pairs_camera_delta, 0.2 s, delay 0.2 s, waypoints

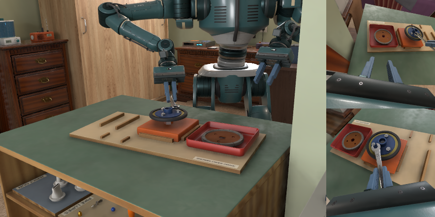R 30 -35 1136, 9 91 -41, -100 6 -7, 12. L 330 -94 1065, -47 84 -27, -70 -18 69, 36. Base. Camera 396, -4 -95 -30

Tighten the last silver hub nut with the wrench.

R: position x=+4 y=+8 z=+0 grip=-12 | L: position x=-1 y=+0 z=+0 rotation rx=+0.1 ry=-0.5 rz=-0.3 | base forward=+0 left=+0 turn_left=+0.0
